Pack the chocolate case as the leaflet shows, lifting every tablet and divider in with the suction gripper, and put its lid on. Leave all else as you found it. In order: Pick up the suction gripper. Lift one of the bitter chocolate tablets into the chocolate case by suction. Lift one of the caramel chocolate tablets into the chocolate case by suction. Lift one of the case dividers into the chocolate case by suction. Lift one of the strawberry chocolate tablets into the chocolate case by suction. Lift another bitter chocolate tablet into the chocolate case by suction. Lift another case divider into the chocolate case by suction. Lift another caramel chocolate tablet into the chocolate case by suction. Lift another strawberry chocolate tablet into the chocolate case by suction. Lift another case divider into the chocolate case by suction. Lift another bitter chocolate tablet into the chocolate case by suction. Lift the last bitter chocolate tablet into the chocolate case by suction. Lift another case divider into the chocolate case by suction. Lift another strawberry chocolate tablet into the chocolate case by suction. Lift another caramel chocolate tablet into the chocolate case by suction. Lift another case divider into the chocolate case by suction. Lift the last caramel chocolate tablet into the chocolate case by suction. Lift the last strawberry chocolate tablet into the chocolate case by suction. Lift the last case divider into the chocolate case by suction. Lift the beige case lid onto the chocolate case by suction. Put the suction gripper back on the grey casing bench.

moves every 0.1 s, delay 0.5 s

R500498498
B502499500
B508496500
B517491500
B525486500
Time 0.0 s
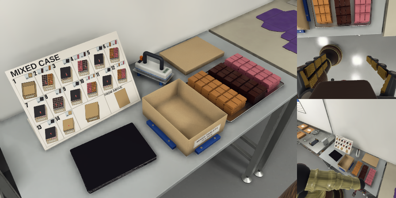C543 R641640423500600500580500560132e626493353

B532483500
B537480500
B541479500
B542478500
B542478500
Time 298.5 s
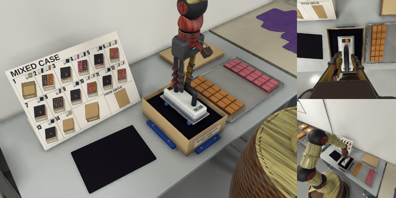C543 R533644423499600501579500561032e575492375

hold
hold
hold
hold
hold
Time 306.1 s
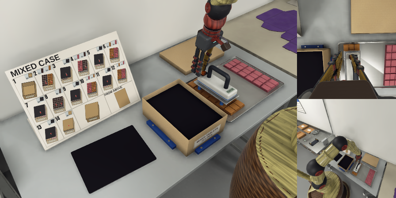C543 R554665471492599511578499562032e581510407

R523491472494500495500
R519493473494500495500
R514494480496500496500
R508496489497500497500
R504498495
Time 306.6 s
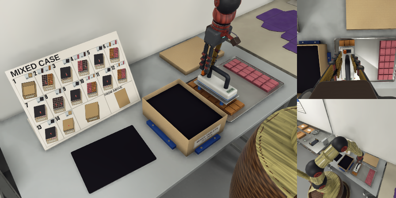C543 R564660470494600508578500562032e586507406

hold
R500499499500500500500
hold
R500498499500500500477
R501498499
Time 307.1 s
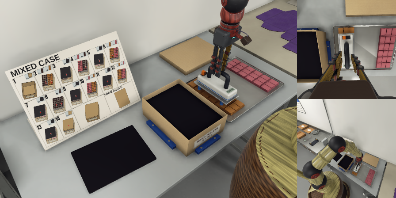C543 R571658460500600500578500562032e588503402

hold
hold
hold
hold
hold
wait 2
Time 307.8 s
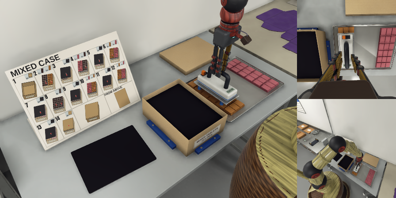C543 R571658461500600500578500562028e588503402

hold
R499495498
R499487498
R500473499
R500456500
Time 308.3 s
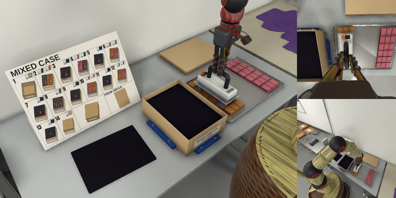C543 R571658461500600500578500562017e588503402

R496446496
R487446488
R476456477
R466470469
R461481464500501501500
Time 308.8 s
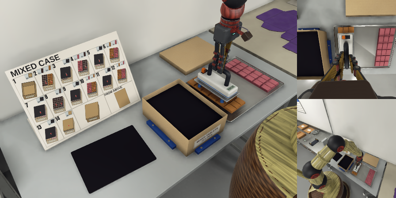C543 R571650460500600499578500563017e590499397

R459488462501501501500
R460491460501501502500
R461493459501501502500
R461493460501501502500
R460493460
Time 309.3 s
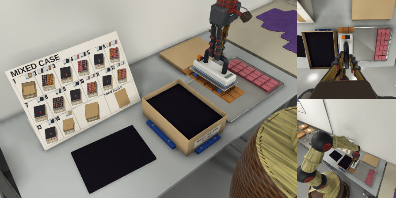C543 R561633451501600500578499562017e589490384

R461494461501500502500
R464496463501500502500
R470498468501500502500
R480501477501500502500
R489502487
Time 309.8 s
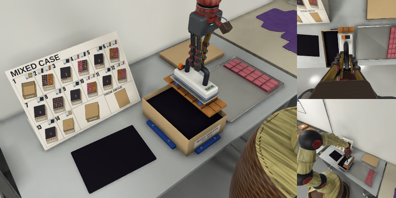C543 R541630431499600503580499560017e585486371

R497501494
hold
hold
hold
hold
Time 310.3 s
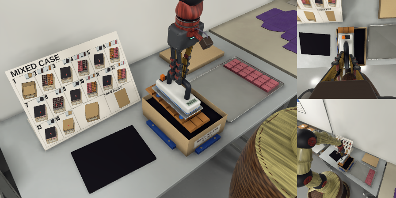C543 R525631415496600506580500560017e581485363

hold
hold
R503497501
hold
hold
hold
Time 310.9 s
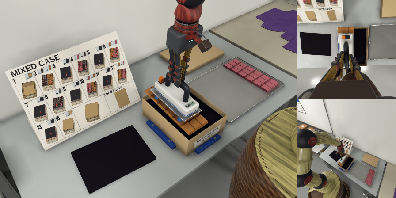C543 R525631414496600505580500560017e581485363

R502500500
R502504500
R502506499
R502505497
R502504494
R502503493
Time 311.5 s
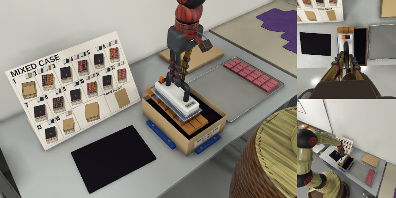C543 R525631415496600505580500560017e581485364

R500503496498500499500
R499505501497500498500
R499508504496500497500
R499509505496500497500
R500506504
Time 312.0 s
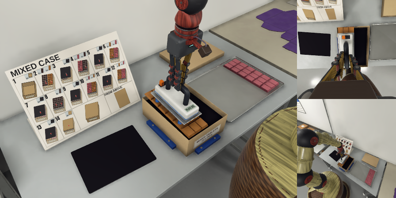C543 R525636414496600505580500560017e579487365

R501503503499500499500
hold
hold
hold
hold
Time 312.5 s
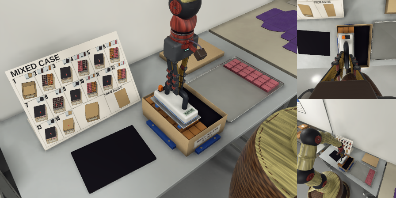C543 R523641415500600500580500560017e573490371

R501497500500500500500
hold
hold
hold
R502499500500500500515
hold
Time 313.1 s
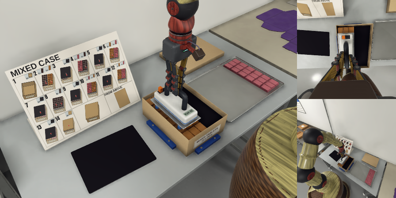C543 R523641415500600500580500560017e573491371

hold
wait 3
R498500504
R489505515
R480511527
R475516534
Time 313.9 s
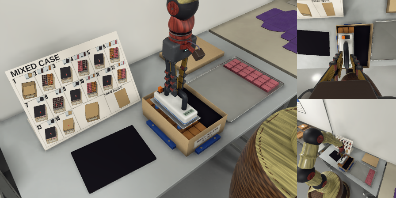C543 R524641415500600499580500560031e573491371

R478517533501500500500
R485513526
R493508517
R501502510
R506500506
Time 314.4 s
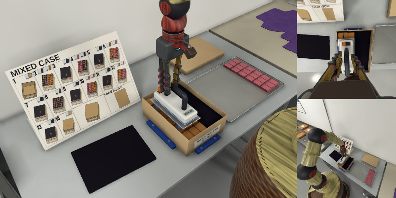C543 R516646424500600499580500560032e565496379

R508499505
R507498504
R501497500
R498496493
R500493485
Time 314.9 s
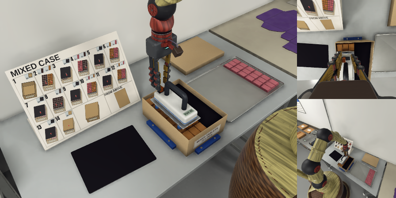C543 R512650433501600500580500560032e561501385

R508489477
R518482468
R526480463
R527481466
R521486474
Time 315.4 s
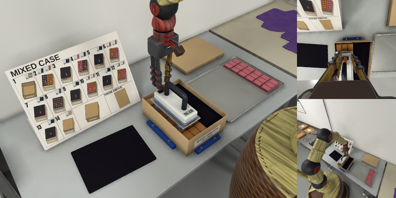C543 R513650432500600500580500560032e562500384

R511492487
hold
hold
hold
R502498499500500500477
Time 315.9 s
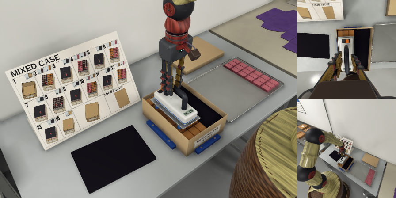C543 R522642417500600501580500560032e570492373

hold
hold
hold
hold
hold
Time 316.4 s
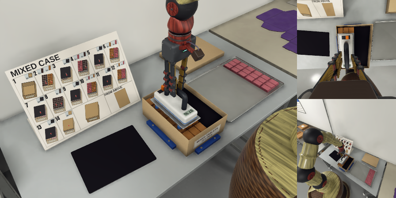C543 R523641415500600500580500560032e573491371

hold
hold
hold
R503491501
R505482503
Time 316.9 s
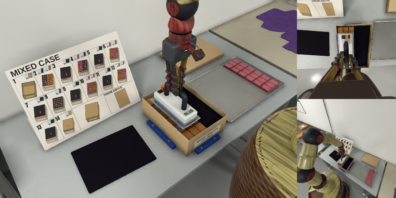C543 R524641415500600500580500560018e573491371

R516474513
R530472523
R541480532
R545492536
R546502537
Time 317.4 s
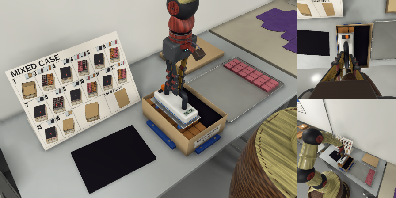C543 R524639416500600500580499560017e574489370

R545505537
R545505536
R546505536500500500500
R547505536
R547505537
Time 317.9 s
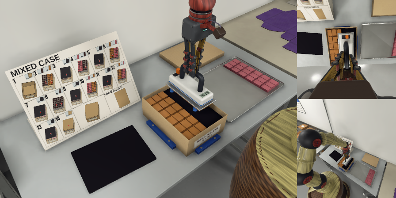C543 R540632429499600500580500560017e583486371

R546505537
R546505537
R545505537
R545505537
R545505536
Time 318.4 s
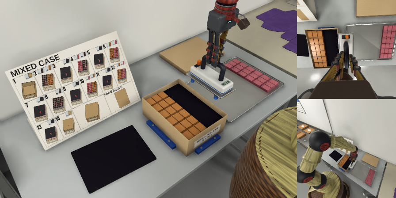C543 R564636450499600499580501560017e590490384

R546505536
R545506536
R544509535
R539516532
R533522527
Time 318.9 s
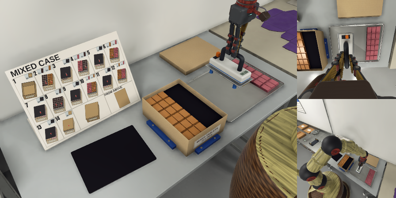C543 R587640469499600499580501561017e598496397

R522523517
R511519508
R503511501
R500504498
hold
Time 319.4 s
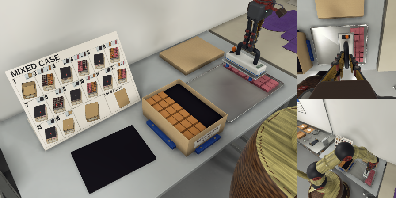C543 R606646485499600499580501560017e606503408

hold
hold
hold
hold
R498496498
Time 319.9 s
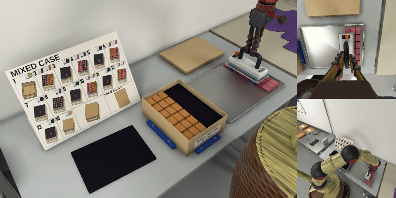C543 R610654488500600500580500560017e608509415

R498496497
hold
hold
hold
R508497504
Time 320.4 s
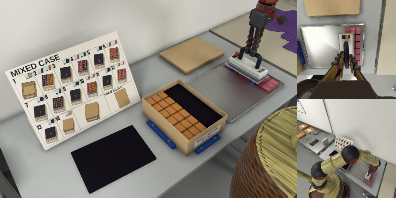C543 R610654488500600500580500560017e608510415

R516498509500499500500
R522500513
R521503513501499500500
R514506508
R505506502
R500503497
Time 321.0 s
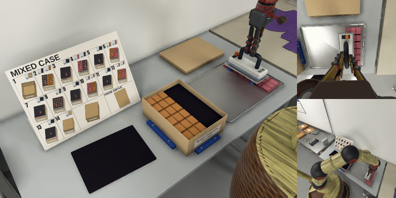C543 R612654489500600500580500561017e610511416

R499499498
hold
hold
R500497499
hold
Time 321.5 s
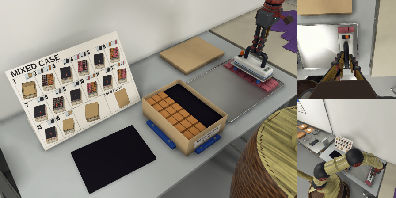C543 R619658494500600500579500561017e613514419

hold
hold
hold
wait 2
R500497498
hold
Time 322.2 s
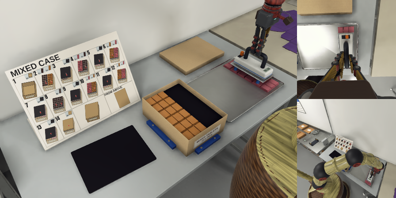C543 R619658494500600500579500562017e613514420

hold
hold
hold
R500498499500500500515
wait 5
R498498499
R490501509503500502500
R480504521505500504500
R474507528507500505500
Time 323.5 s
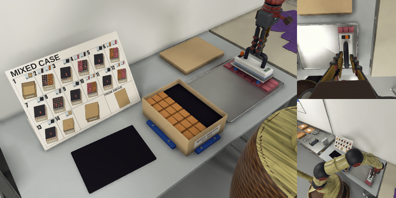C543 R619658494500600500579500562032e613514420

R472508528507500506500
R476508519506500505500
R480508508
R488508500502500501500
R494508498
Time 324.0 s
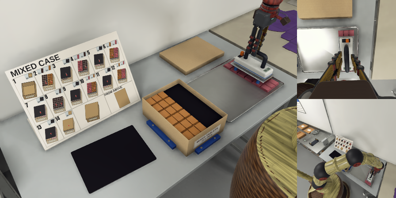C543 R615659498498600503579500561032e612516421

R497506496
R495502495
R493501493
R493501493
R495497495
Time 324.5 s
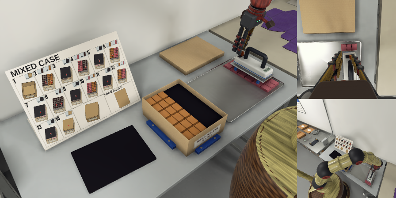C543 R604664507492599510579500561032e608521425

R499492498
R508490503
R517489505
R523490497498500499500
R526490486496500497500
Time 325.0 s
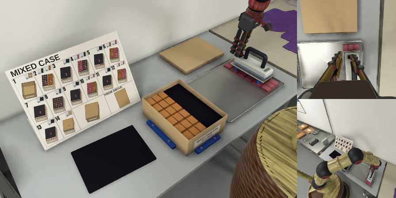C543 R602665505492599511579500561032e607520424

R525490476495500495500
R523491471494500494500
R518492474494500495500
R513494481495500497500
R507496489497500498500
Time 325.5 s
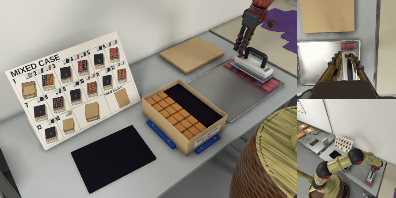C543 R607662506492599510579500561032e610519424

hold
hold
hold
R500498498500500500477
hold
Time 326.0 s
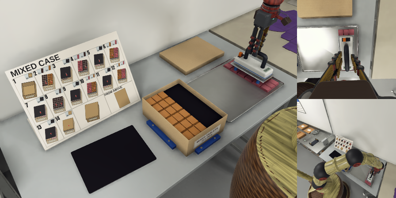C543 R618658495499600501579500561032e613515420

hold
hold
hold
hold
hold
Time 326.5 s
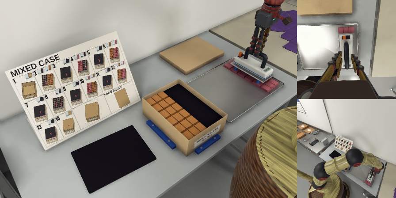C543 R618658494500600500579500561032e613514420

hold
R497495497
R494487494
R486479488
R475472479
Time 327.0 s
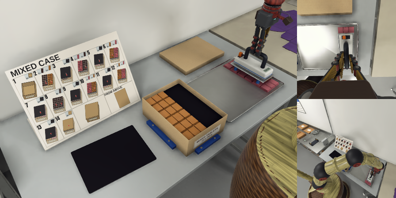C543 R619658494500600500579500561017e613514420

R465472470
R460475466
R458479465
R458483465
R458483466
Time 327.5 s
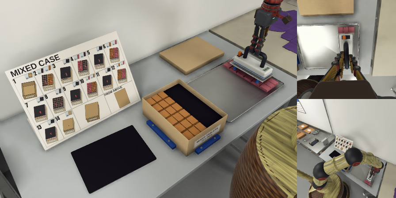C543 R615654491500600500579500561017e610509415

R458483465499501500500
R457482464
R457482464
R457482464500500501500
R458482464501500501500
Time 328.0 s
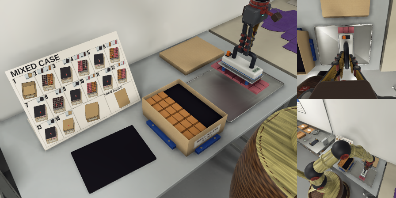C543 R595645474500600500579500561017e600498401

R459481463501500502500
R459480463501500502500
R459481463501500502500
R459481463
R460484464501501502500
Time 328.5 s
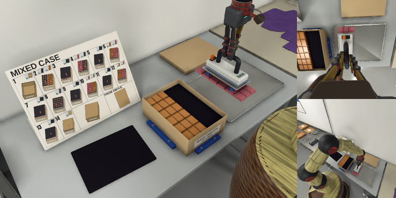C543 R573638457500600501580499561017e592491386

R463489466501501502500
R470496472501500502500
R482503480501500502500
R492506491501500502500
R499504497
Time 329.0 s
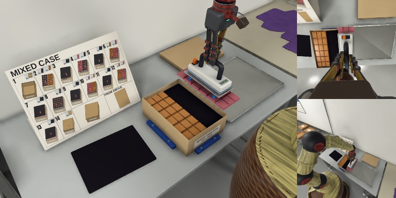C543 R552630438498600503580499560017e589485371

hold
hold
hold
hold
hold
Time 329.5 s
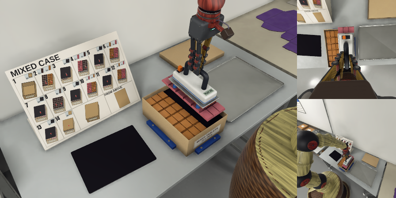C543 R541631427496600506580500560017e587485367

R501497500
R502497501
R503497501
hold
hold
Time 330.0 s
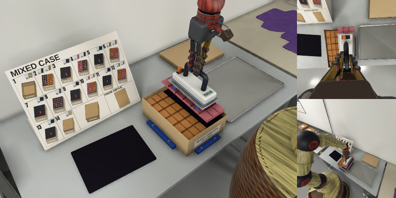C543 R541631428496600505580500560017e587485367

hold
R501500499
R502504499
R503507499
R504506499
R506504498
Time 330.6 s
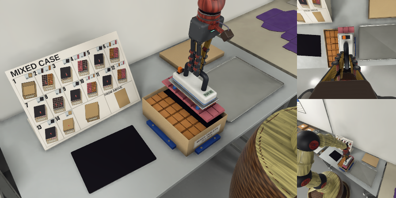C543 R542631428496600505580500560017e587485367

R508502498499500500500
R505502500498500499500
R501505503498500498500
R498508504497500497500
R498509504497500497500
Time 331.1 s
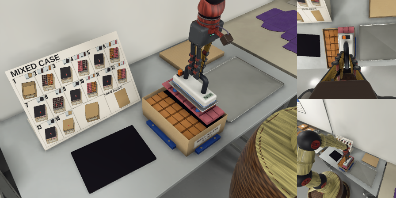C543 R542635428496600505580500560017e585486369

R498506504
R498503502500500499500
hold
hold
hold
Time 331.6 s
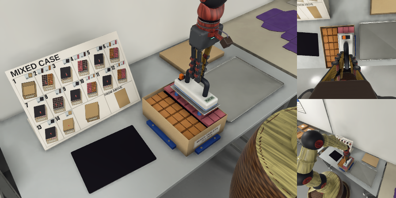C543 R543639428498600502580501560017e583488374

hold
R501497500
hold
hold
hold
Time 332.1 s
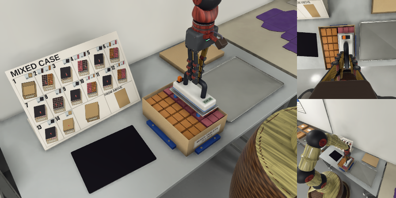C543 R542641429500600500580500560017e580490377

R501499500500500500515
hold
hold
hold
hold
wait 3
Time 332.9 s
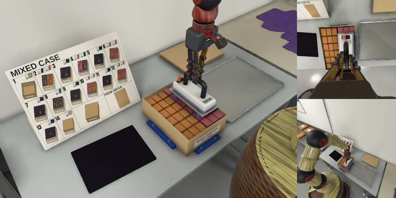C543 R541641430500600500580500560017e580490377

R498500504
R490505516
R481511528
R476516534
R477517533
